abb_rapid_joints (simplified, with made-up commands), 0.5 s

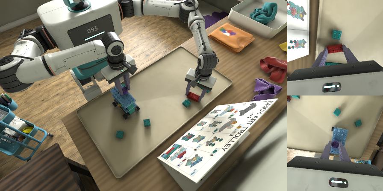R joints 109 15 -94 100 -71 88 -101, 388 -7 160, 0 0 -100, 9 -100 0, 30. L joints 92 44 -101 75 94 -81 -35, 553 309 25, 0 0 -100, -91 -41 0, 62. Torso joints 259. Base. Camera 804 -149 761, -47 27 -84, 56 83 -5
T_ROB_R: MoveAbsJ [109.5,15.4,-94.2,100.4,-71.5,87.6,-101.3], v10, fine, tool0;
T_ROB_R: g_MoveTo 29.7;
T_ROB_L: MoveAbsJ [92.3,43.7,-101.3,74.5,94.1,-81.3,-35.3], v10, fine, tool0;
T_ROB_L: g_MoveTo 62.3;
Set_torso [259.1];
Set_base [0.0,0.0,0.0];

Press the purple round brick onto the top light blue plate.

T_ROB_R: MoveAbsJ [108.9,15.4,-94.6,100.6,-72.1,87.1,-101.3], v10, fine, tool0;
T_ROB_R: g_MoveTo 0.0;
T_ROB_L: MoveAbsJ [92.2,43.7,-101.3,74.5,94.1,-81.1,-35.3], v10, fine, tool0;
T_ROB_L: g_MoveTo 52.5;
